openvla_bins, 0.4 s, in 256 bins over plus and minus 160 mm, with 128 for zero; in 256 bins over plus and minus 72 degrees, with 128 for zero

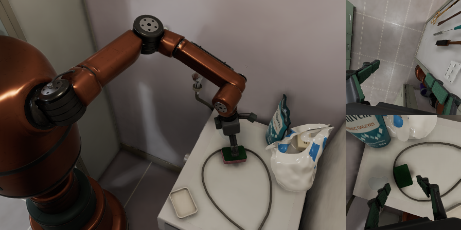R 235 108 1188, 23 60 77, 9 77 -63, 87. L -991 -678 1329, 1 63 77, 90 33 -28, 138. Camera 1944, -1 -63 -77

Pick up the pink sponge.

138 154 160 128 127 125 160 128 128 128 128 128 128 255
